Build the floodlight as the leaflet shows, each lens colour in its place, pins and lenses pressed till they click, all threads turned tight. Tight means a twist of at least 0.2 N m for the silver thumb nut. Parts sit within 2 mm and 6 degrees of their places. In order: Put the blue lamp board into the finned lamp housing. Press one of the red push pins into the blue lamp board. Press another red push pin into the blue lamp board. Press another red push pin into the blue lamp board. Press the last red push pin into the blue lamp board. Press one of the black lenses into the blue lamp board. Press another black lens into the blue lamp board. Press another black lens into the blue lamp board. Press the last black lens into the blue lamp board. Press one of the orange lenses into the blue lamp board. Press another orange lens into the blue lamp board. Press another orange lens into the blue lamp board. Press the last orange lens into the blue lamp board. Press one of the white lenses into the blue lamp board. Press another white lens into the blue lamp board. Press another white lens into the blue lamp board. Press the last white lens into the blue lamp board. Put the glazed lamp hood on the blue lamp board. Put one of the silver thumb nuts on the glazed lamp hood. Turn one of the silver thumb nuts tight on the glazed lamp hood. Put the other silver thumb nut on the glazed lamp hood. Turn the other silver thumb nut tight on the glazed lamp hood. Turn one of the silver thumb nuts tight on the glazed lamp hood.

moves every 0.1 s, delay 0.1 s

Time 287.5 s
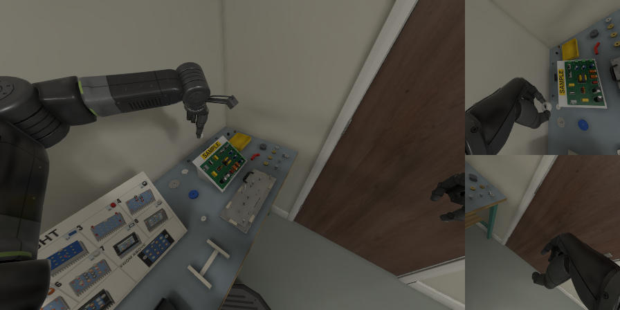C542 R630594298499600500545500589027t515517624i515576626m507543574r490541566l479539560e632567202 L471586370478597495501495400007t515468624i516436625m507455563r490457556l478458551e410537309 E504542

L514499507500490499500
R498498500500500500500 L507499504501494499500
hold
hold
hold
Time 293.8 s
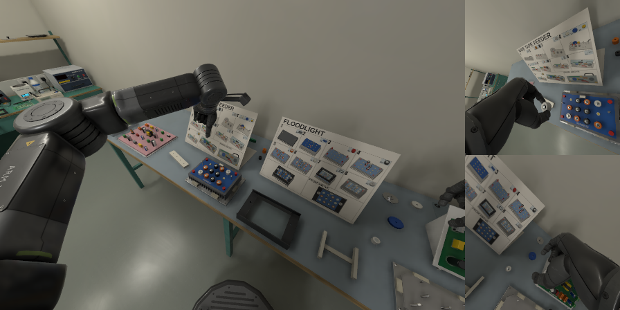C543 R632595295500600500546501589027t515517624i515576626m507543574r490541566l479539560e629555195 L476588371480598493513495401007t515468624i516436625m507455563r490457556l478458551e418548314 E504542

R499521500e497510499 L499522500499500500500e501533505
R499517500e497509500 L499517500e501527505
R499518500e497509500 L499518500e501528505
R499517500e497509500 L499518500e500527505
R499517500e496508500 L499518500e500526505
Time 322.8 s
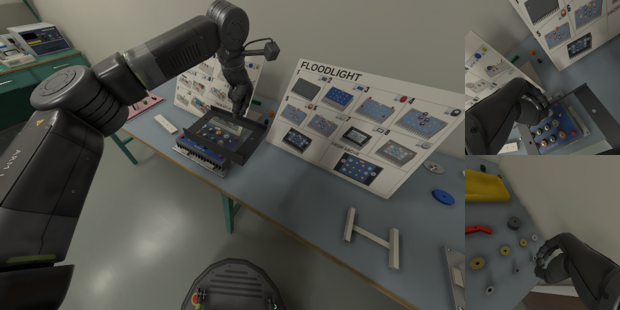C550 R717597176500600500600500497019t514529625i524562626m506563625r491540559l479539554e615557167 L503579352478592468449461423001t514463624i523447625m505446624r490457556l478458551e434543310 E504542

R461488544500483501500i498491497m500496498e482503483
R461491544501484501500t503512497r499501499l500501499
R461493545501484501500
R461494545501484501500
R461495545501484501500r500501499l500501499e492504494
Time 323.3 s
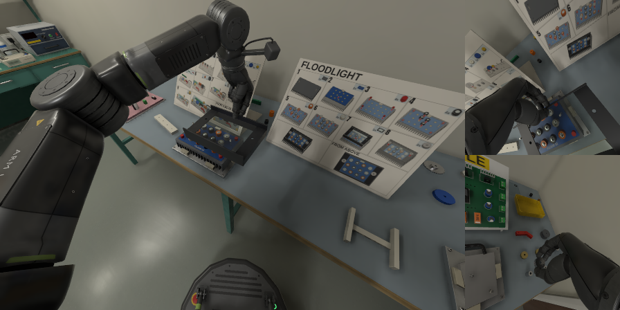C550 R698590197501600500596500527018t515529625i524562626m506563625r490541557l478541552e605557157 L503579352478592468449461423001t514463624i523447625m505447624r490457556l478458551e434543310 E504542

R462495544500485500500e495505496
R461495545500485500500e497504498
R461495544501484501500e500502500
R461495544501484501500e503501502
R462494545501484501500e506500504
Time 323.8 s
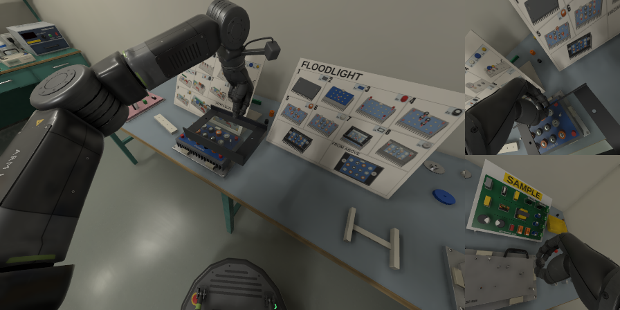C550 R679588220501600499585500552018t515529625i524562626m506563624r490542556l478542551e602558155 L503579352478592468449461423001t514463624i523447625m505446625r490457556l478458551e435543310 E504542

R461495545500485501500e509500507
R462495544500485501500 L499499500
R462494543500485500500
R461494544501484500500
R462494542501485500500e517500516
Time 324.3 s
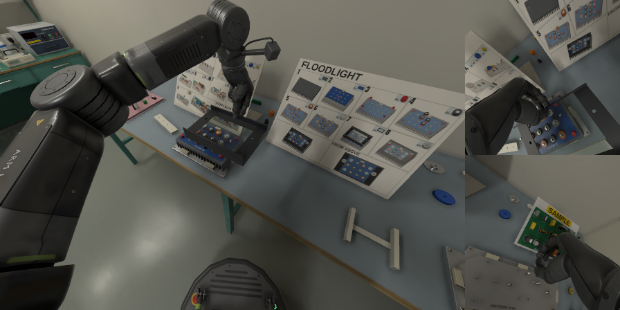C550 R660586243500600500568500573018t515529625i524562626m506563624r490542556l478542551e607557158 L503579352478592468449461423001t514463624i523447625m505446625r490457556l478458551e435543310 E504542

R463495541500485501500e520499520
R465495539500486501500i498491497m500497499r500501500e520499521 Lm500506498
R471495533500488500500
R478496524501492500500
R487497513501495500500
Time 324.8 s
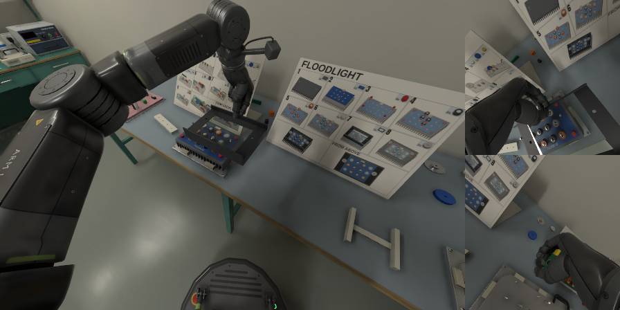C550 R642584263500600499548500588018t515529625i524562626m506563625r490543556l478542551e616556167 L503578352478592468449461423001t514463624i523447625m506446625r490457556l478458551e435542309 E504542

hold
hold
hold
hold
L492503505499499501500
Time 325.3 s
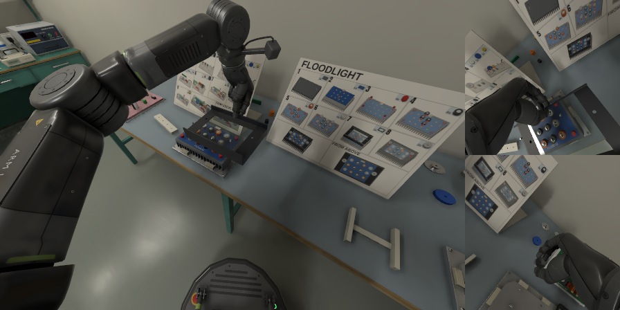C550 R639583266500600500544500590018t515529625i524562626m506563625r490543556l478542551e618556169 L503578352478592468449461423001t514463624i523447625m506446625r490457556l478458551e435542310 E504542

L484507512
L476512519499499502500
R498498500 L472515523499499502500i499510496m500507497
L471518524499499503500
Ri498490497m500498500 L474519521
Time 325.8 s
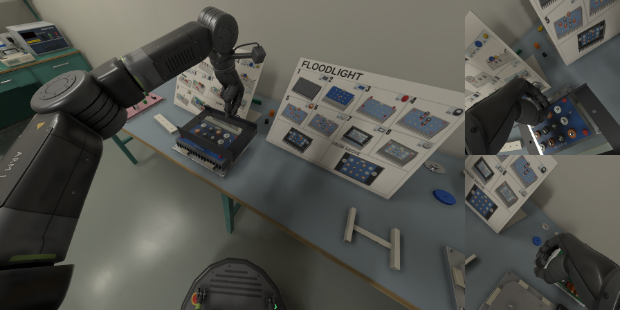C550 R639583266500600500544500590018t515529625i524562626m506563625r490543556l478542551e618556169 L495583359477591467451460423001t514463624i523448625m506446625r490457556l478458551e432545310 E504542

L481517515500499502500
L487515509
L494508504
hold
hold
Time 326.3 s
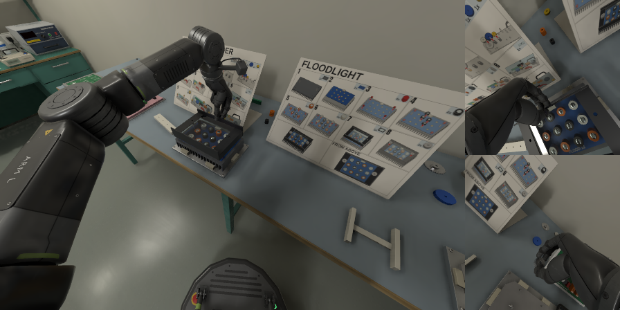C550 R639583266500600500544500590018t515529625i524562626m506563625r490543556l478542551e618556169 L486592366475591466453458423001t514463624i525448625m506446625r490457556l478458551e431550310 E504542

hold
hold
hold
L499494499501500502500
L499491499502499503500
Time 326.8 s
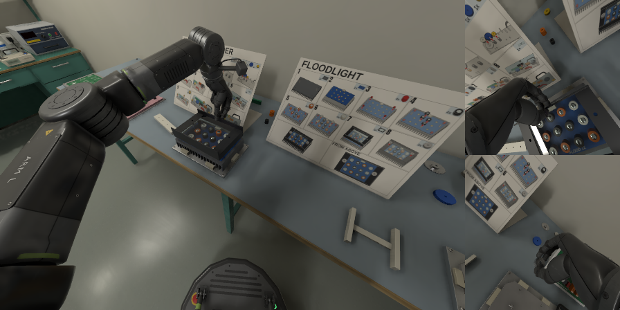C550 R639583266500600500544500590018t515529625i524562626m506563625r490543556l478542551e618556169 L487592366475591466452458422001t514463624i525448625m506446625r490457556l478458551e431550310 E504542

L500495498502499503500t503477490m499508496
L501502498502499502500e500497499
L500504498
hold
L499499499
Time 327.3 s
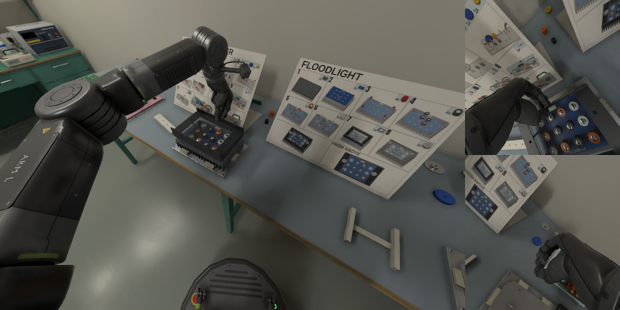C550 R639583266500600500544500590018t515529625i524562626m506563625r490543556l478542551e618556169 L487592366473591470455460420001t514463624i525448625m506446625r490457556l478458551e430548310 E504542

hold
hold
L499500500498500500500
L499501502497500499500
L499502502497500499500
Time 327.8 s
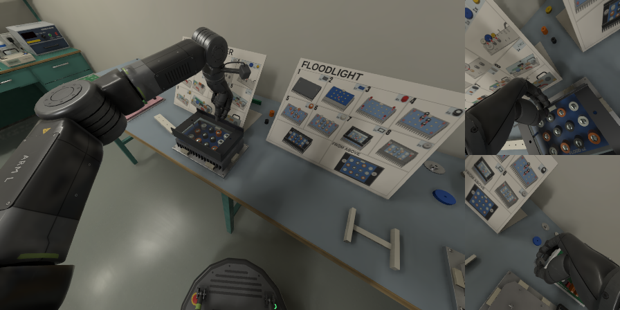C550 R639583266500600500544500590018t515529625i524562626m506563625r490543556l478542551e618556169 L487592366473591469455460420001t514463624i525448625m505446625r490457556l478458551e431549310 E504542

L499502501498500499500
L499502500
L499501499
L499501499
L499502499
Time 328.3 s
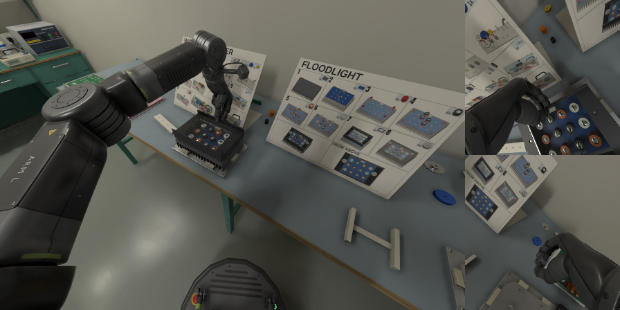C550 R639583266500600500544500590018t515529625i524562626m506563625r490543556l478542551e618556169 L487594367474591467454458422001t514463624i525448625m505446625r490457556l478458551e432550310 E504542

L499502499
L499503499
L499503499
L498503499
hold
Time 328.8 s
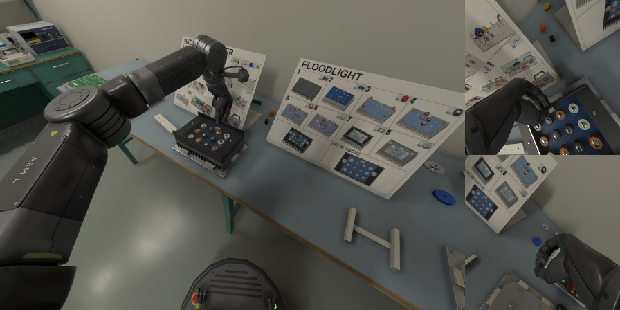C550 R639583266500600500544500590018t515529625i524562626m506563625r490543556l478542551e618556169 L487596366474591467454458422001t514463624i525448625m505446625r490457556l478458551e431551310 E504542

hold
R488499507500496500500 Lt502488496i498505498m500504498
R476499515500491500500 L499499499t500501500i500501500m500501500
R463498523500487500500e513501518 Li500499500m500499500
R456498527500484500500e516501523 L499497499t500501500i500498500m500498500
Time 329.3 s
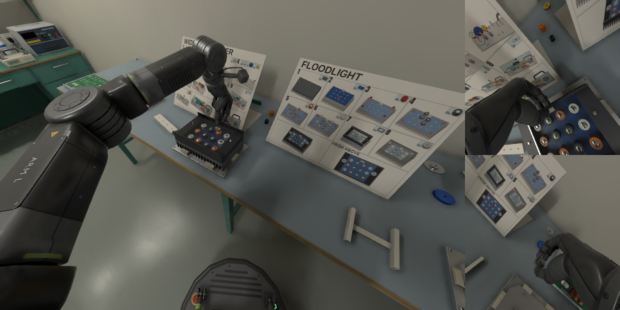C550 R633583271500600500536500593018t515529625i524562626m506563625r490543556l478542551e619555171 L487596367474591467454458422003t514465624i525447626m506446625r490457556l478458551e431551310 E504542

R452498529500482500500e518499528 L499491499t500501500i500498500m500497500
R450499530500481500500e519498534 L498483498t500502500i500497500m500497500
R448499529500481500500e520501538 L496476494t500508499i501488500m500492500r500500503l500501503
R448499527500481500500 L491476487t500507500i500489500m500491500r500501504
R447498525500481500500 L482482474i499492499r500502507l501502506
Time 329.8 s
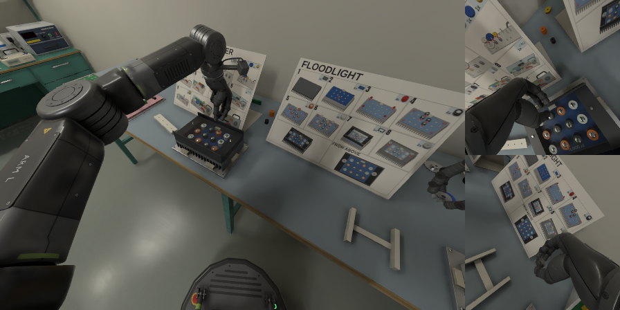C550 R609584286500600500505500600018t515529625i524562626m506563625r490543556l478542551e629556187 L486590365474591466454458422015t514469624i525439626m506439625r490458558l478459552e431549310 E504542

R446499523500481501500 L475494464t501501500m501497500l500501503
R444498522501481501500 L475505464i499500500r500500503
R444498520501481500500 L481511471r500500502l500500502e468506490
R445499518500481500500 L490515484r500500502e482507494
R445499517500481500500 L497516494e493506498
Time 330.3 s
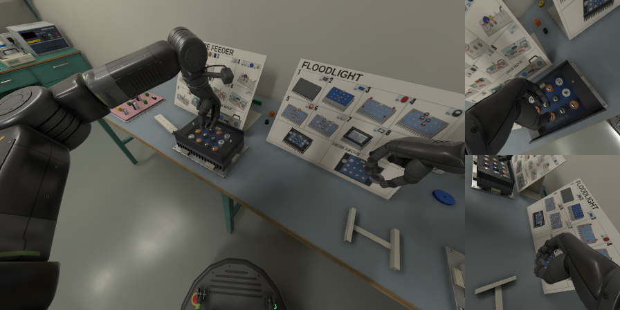C550 R581583298500600500471500596018t515529625i524562626m506563625r490543556l478542551e636555213 L476590350474591467454458422022t515472624i524434625m507435625r490459564l478460557e414549305 E504542

R443498515500481501500 L500513499r500500502l501500502
R443498512501481501500 L499508500
R442498509501481500500e486499559 L501503500
R442499508500481500500e481497559 L504502500
R443499508500482500500 L506501500
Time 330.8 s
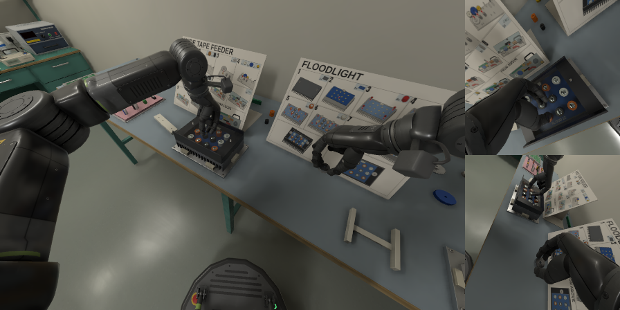C550 R552583305500600500441500581018t515529625i524562626m506563625r490543556l478542551e633556243 L477595350474591466454458422021t515472624i523436625m507435625r490459566l479460559e412551305 E504542

R446499508500483501500 L505501501i500497501
R457499506501486501500 L500500499i501495501
R468499503501490500500 L494500497i501494501m500499501
R483498501500495500500 L489500495i501493501
R493498500500498500500 L487501494
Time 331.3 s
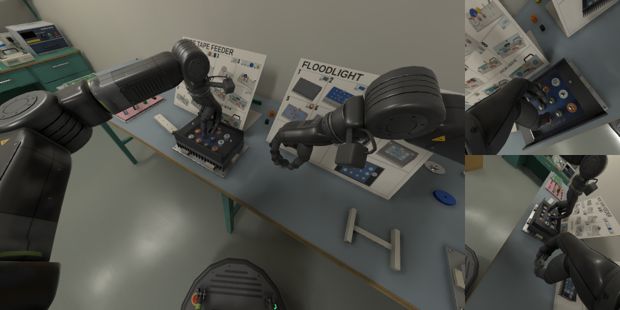C550 R530584308500600500423500564018t515529625i524562626m506563625r490543556l478542551e622555267 L477595350474591466454458422021t515472624i524436625m507434625r490459566l479460559e413551305 E504542

L488501495i500495502
L492501496i500495502
L499502499
L503502500
L503502500
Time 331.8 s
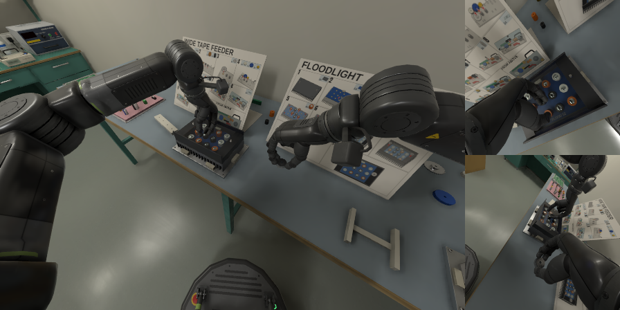C550 R530583308500600500422500563018t515529625i524562626m506563625r490543556l478542551e621555269 L475595349475591467454458422022t515472624i523436625m507434626r490459566l479460559e410551304 E504542

Li501493501
L501501499i502492501
hold
Li502492502
Li502491502
L500501499500500500500
R500499499
Li501490502
hold
R500499499
Li502489502
R500499499
L500500499
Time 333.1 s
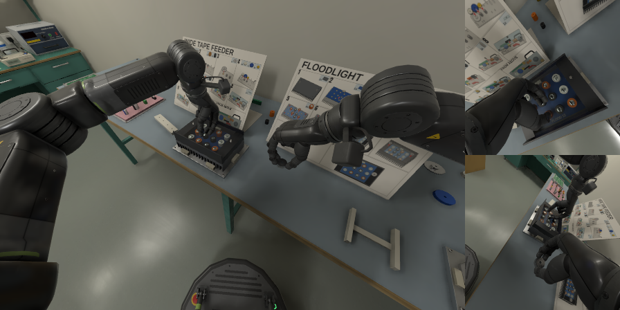C550 R530583308500600500422500563018t515529625i524562626m506563625r490543556l478542551e621555269 L475595350474591466454458421022t515472624i523436625m507434626r490459566l479460559e411551304 E504542

L500498499
L500494499i502489502
L500489499
L500485499
L500481498i499504499
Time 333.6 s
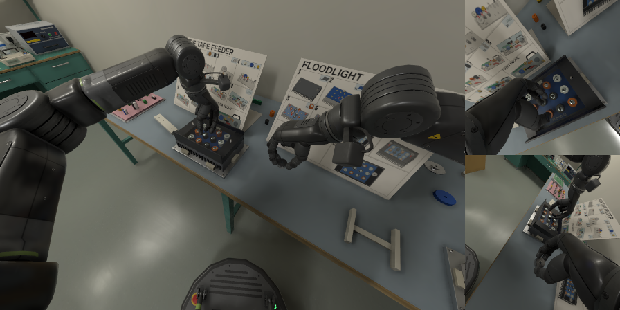C550 R530583308500600500422500563018t515529625i524562626m506563625r490543556l478542551e621555269 L475592349474591466454458422027t515472624i525425627m507434626r490459566l479460559e411550304 E504542

L500480498i498508499
L500480499i498508499
L499485499i499505499
L499492499
hold
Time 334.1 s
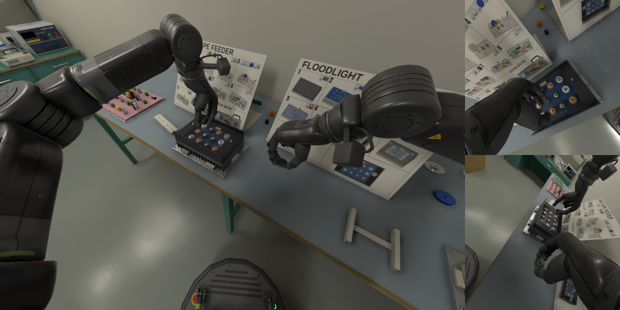C550 R530583308500600500422500563018t515529625i524562626m506563625r490543556l478542551e621555269 L475584349474591466454458422023t515472624i523434626m507434626r490459566l479460559e412546304 E504542

hold
B500501500
B505508499
B512520497
B521533494
B527543493
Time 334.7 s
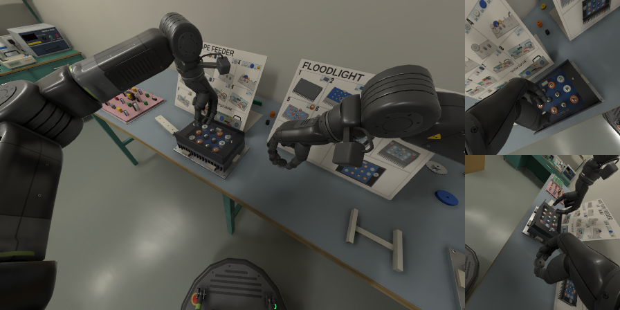C550 R530583309500600500422499563018t515529625i524562626m506563625r490543556l478542551e619556270 L475583350474591467455458421023t515472624i523434625m507434626r490459566l479460559e411546306 E504542

B531548492
B530547492
B525540493
B518529495
B510516497
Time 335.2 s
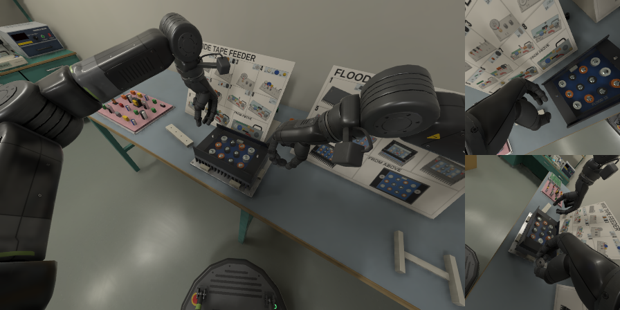C550 R531584308501600499422501563018t515529625i524562626m506563625r490543556l478542551e622555267 L476584349475591466454458422023t515472624i523434625m507434626r490459566l479460559e414546303 E504542

hold
hold
hold
hold
hold
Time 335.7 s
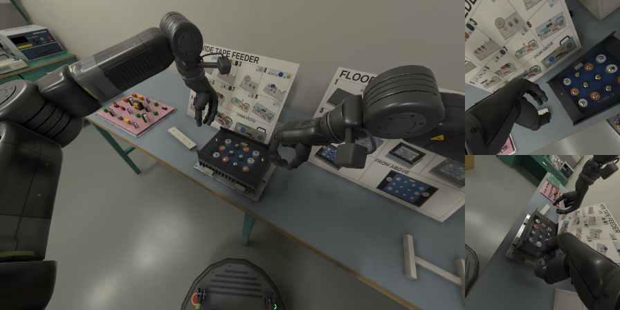C550 R530583308500600500422500563018t515529625i524562626m506563625r490543556l478542551e620555269 L475583349474591467454458422023t515472624i523434625m507434626r490459566l479460559e412546305 E504542

hold
hold
hold
hold
hold
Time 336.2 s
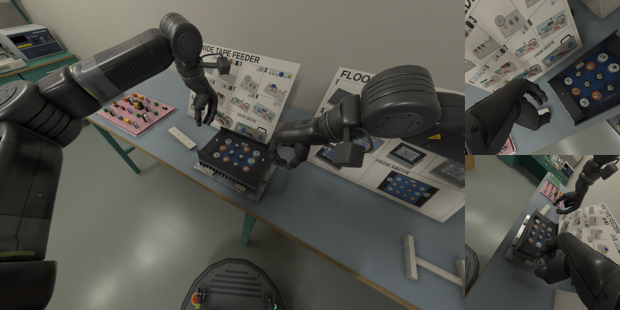C550 R530583308500600500422500563018t515529625i524562626m506563625r490543556l478542551e621555269 L475584349474591466454458422023t515472624i523434625m507434626r490459566l479460559e412546304 E504542

R494504507 L498488496
R489510516 L496476491
R484515524 L494462487
R483517526 L493455485
R484515524 L492449483
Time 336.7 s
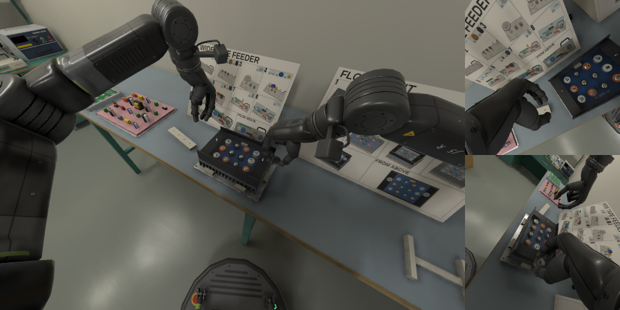C550 R527587314500600499422500563018t515529625i524562626m506563625r490543556l478542551e617557273 L474576346474591466454458422023t515472624i523434625m507434626r490459566l479460559e411543303 E504542

R488512518 L492449482e498468491
R493505510 L493450482e497463486
L494453483e499460484
L495463487e501472488
L496471491e503478491
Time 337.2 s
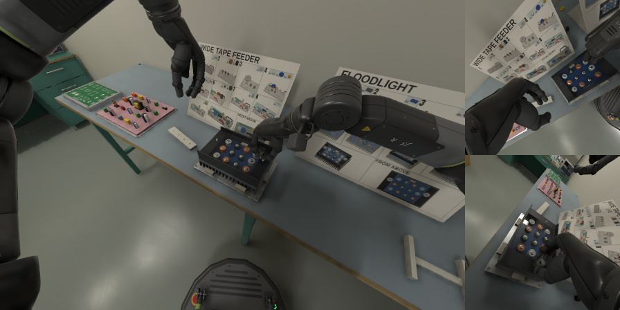C550 R522592322500600500422500563018t515529625i524562626m506563625r490543556l478542551e612560279 L471551338474591467454458422023t515472624i523434625m507434626r490459566l479460559e410527297 E504542

R500500499 L498486495e501490495
L499494498
hold
hold
L500499498
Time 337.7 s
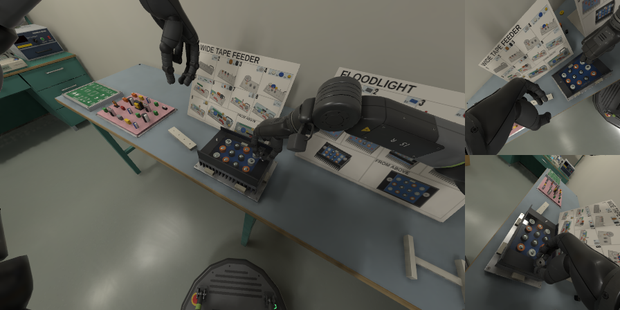C550 R522593322500600500422500563018t515529625i524562626m506563625r490543556l478542551e612560279 L469544336474591466454458422023t515472624i523434625m507434626r490459566l479460559e410521295 E504542

R501499499
R501501499
R501502499
R501503499
R500502499
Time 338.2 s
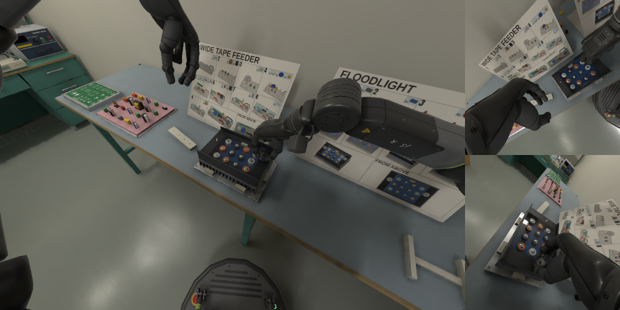C550 R522593322500600500422500563018t515529625i524562626m506563625r490543556l478542551e612561278 L469544336474591466454458422023t515472624i523434625m507434626r490459566l479460559e410521295 E504542

R500502499
R500502499500505500500
R500502499500515500500
R500502498500528500500
R500502498500541499500
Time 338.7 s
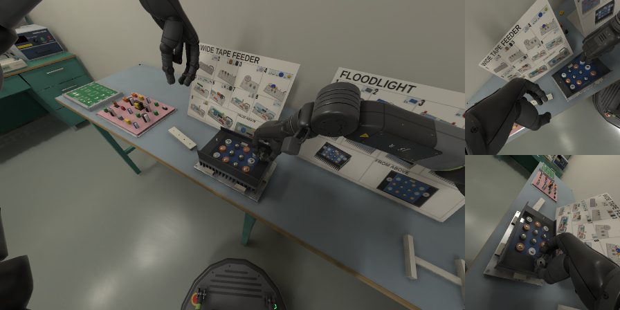C550 R522594322500600500432500573018t515530625i524562626m506564625r490543556l478542551e612561279 L469544336474591466454458422023t515472624i523434625m507434626r490459566l479460559e410521295 E504542

R500501499500550499500
R500501499500554500500
R500501498500555500500e460487529
R500500498500556499500e455469528
R500500498499557499500e451452523
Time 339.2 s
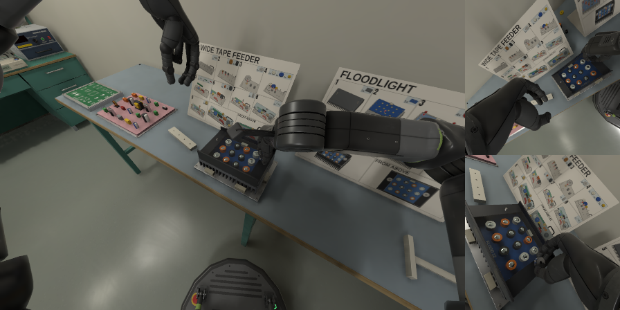C550 R522595322499600500512500599018t514530625i524562626m506564625r490543556l478542551e600557289 L469544336474591466454458422023t515472624i523434625m507434626r490459566l479460559e410521295 E504542

R500500498499556499500e451444515
R500500498499556498500e450444508
R500501498500556498500e449449502 Le500500500
R500501497500556499500e451454497
R501500498500556500500e458468496
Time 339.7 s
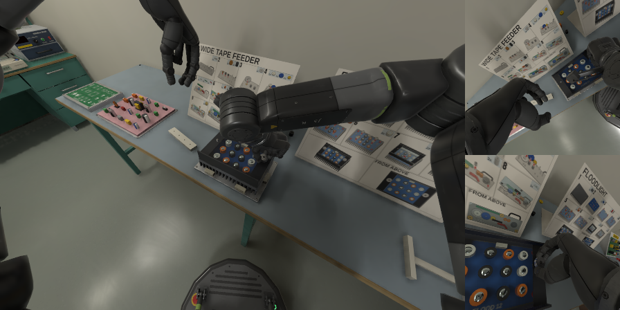C550 R522595322500600501589500545018t515530625i524562626m506564625r490543556l478542551e576531295 L469544336474591466454458422023t515472624i523434625m507434626r490459566l479460559e411521295 E504542

R500500498499555500500e466483498
R500500498499555500500e473495501
R500500498500555500500
R500500498500555501500
R500500498500555501500
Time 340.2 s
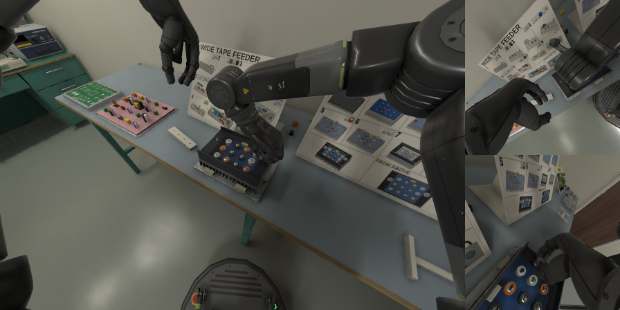C550 R522594322501600501587500451018t515530625i524562626m506564625r490543556l478542551e561522294 L469544336474591466454458422023t515472624i523434625m507434626r490459566l479460559e411521294 E504542

R500500499500555501500
R500500499500555501500
R500500499500555501500t501511497
R500500499500555501500
R500500499500556501500
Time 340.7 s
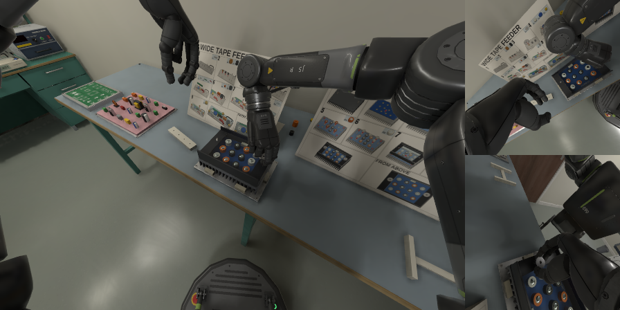C550 R522595322501600500508500400018t515530625i524562626m506563625r490543556l478542551e567528296 L469543336474591466454458422023t515472624i523434625m507434626r490459566l479460559e410521294 E504542

R500500499500555501500
R500500499500555500500e538490483
R500500499500554500500
R500500499501555500500
R500500499501555501500e538487472
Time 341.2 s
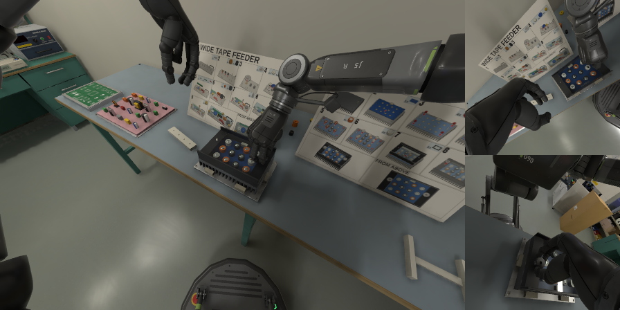C550 R522595322501600500423500437018t514529625i524561626m506563625r490543556l478542551e586524289 L469543336474591466454458422023t515472624i523434625m507434626r490459566l479460559e410521295 E504542

R501500500501556500500e534489472
R501500500500550501500e525487474
R500499500500541501500e513485480
R500499500501531500500t504512497i499491497
R500497500501522500500
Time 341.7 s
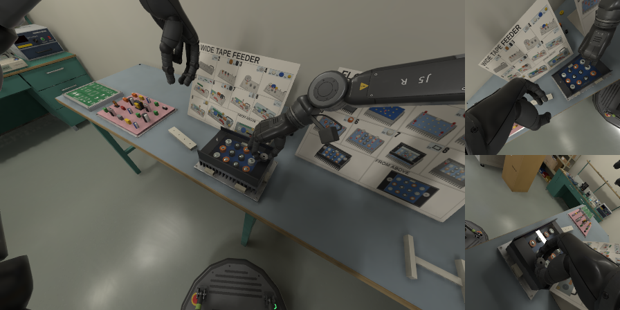C550 R522595322500600499401500516018t513529624i524561626m506564625r490543556l478542551e600517276 L469544336474591466454458422023t515472624i523434625m507434626r490459566l479460559e410521295 E504542

R501496500501514500500
hold
R500497500500502500500
hold
hold
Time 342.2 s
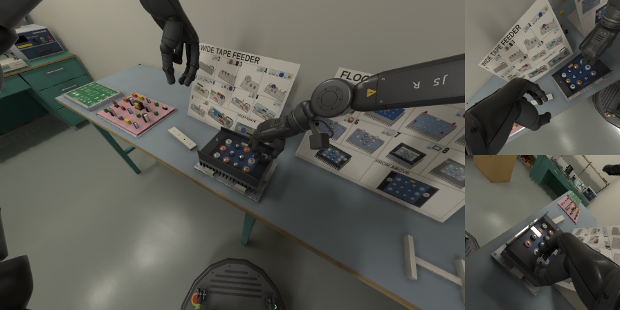C550 R522595322499600500406500533018t514529624i525561626m506564626r490543556l478542551e598510272 L469544336474591466454458422023t515472624i523434625m507434626r490459566l479460559e411521295 E504542

R500499499501501500500t503509498i498493498 L492499493
R500500499500502499500t501504499i499497499m500499499 L484499486e482498489
R500500499500503499500t500499500i500501500m500501500 L476499480e474496482
Rt500499500i500501500m500502500 L474499478e473498481
R501500498500495500500t500498500i500502500m500502500 L476499481
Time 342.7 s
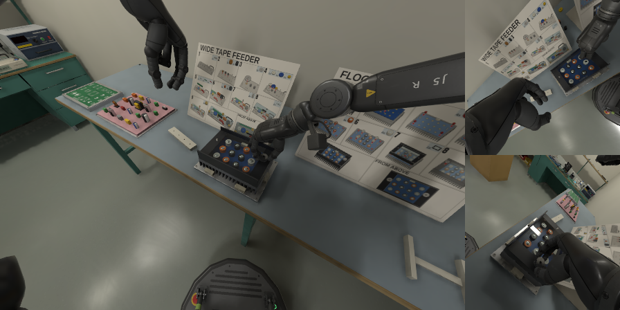C550 R522595322500600500407500536021t514528625i525563626m506565625r490543556l478542551e597509272 L463544331474591467454458421023t515472624i523434625m507434626r490459566l479460559e404520291 E504542

R502499499500485500500t500498500i500502500m500503500 L482499485
R502500500500468500500t500495500i500506500m500505500r500500501l500500501 L490499491
R501500500500453500500i499506500r500499502l500498504
R501500500500444500500t501498500m500502500r500498506l500499503
R500499500500442500500r500499504l501498505
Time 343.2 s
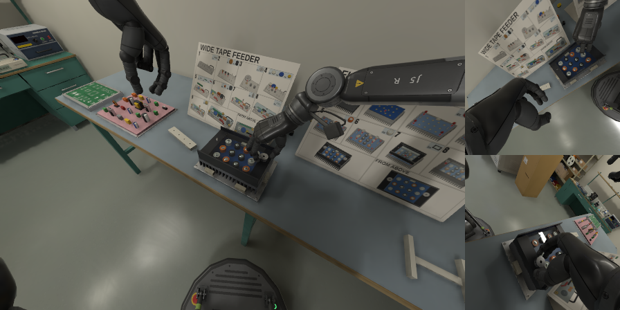C550 R523595322500600500401500487031t514523625i524569626m506570626r490542558l478541553e601521278 L456543326474591466454458422023t515472624i523434625m507434626r490459566l479460559e396521286 E504542

R499498499500442500500l500500503
R499499498500442500500r500498503l500500503
R499499498500442500500r500498504l500500502e453510526
R499500499500442499500
R499499499500443499500r500501502l501499502
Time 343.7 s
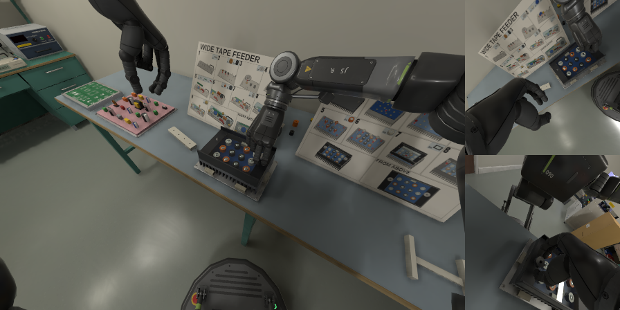C550 R522594322499600500459500409031t515524625i524570626m506570626r490539564l478540558e585533293 L456543325474591466454458422023t515472624i523434625m507434626r490459566l479460559e396521285 E504542

R499499499500442499500r500501501
R500499499500442499500e464497506
R500499498501442499500e468488502
R500499498501442499500e474480497
R501500498501443499500e481475493
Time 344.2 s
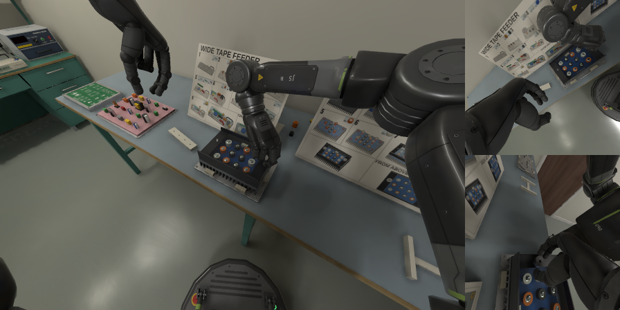C550 R522595322499600500556500417031t515524625i524570626m506570626r490540566l479539559e566533298 L456544326474591466454458422023t515472624i523434625m507434626r490459566l479460559e397521286 E504542

R501498499501443499500e488472490
R501499498500443500500
R501498498500442500500
R501499498500443500500
R501499498500443500500e524487490
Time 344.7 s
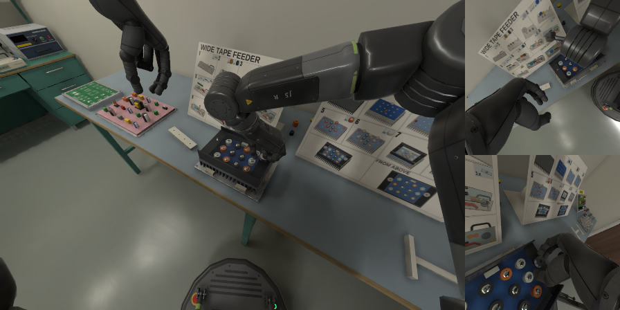C550 R522595322500600500600500503031t515524625i524570626m506570626r490540566l479539559e563522294 L456543325474591466454458422023t515472624i523434625m507434626r490459566l479460559e397521286 E504542

R501499498500443500500
R502499498500443500500 L501499499
R502499498500443500500
R502499498500444500500
R502499499500444500500
